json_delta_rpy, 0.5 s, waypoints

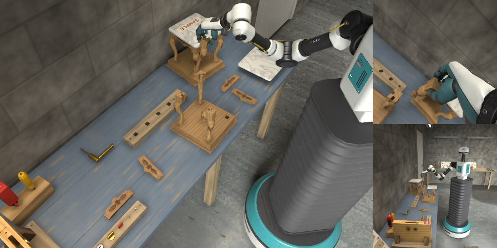R 507 -438 361, 17 -12 -98, 80 -56 21, 26, tips 15 26 124, 20 66 126, 4 67 126, -12 60 122, -28 62 109. Base. Camera 727 710 1268, -7 -61 -79, -99 12 0

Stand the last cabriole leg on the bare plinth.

{"arm": {"position": {"x": -0.2, "y": -0.6, "z": -0.2}, "rotation": {"roll": 0.0, "pitch": 0.1, "yaw": 0.0}, "grip": 0.11, "thumb": {"thumb_x": 3.0, "thumb_y": 30.3, "thumb_z": -11.3}, "index": {"index_x": -0.5, "index_y": -19.2, "index_z": -6.2}, "middle": {"middle_x": 0.4, "middle_y": -11.1, "middle_z": -4.4}, "ring": {"ring_x": 0.0, "ring_y": 0.8, "ring_z": 0.0}, "little": {"little_x": 0.1, "little_y": 0.0, "little_z": 0.0}}, "base": {"forward": -18.2, "left": 13.2, "turn_left": -5.5}}
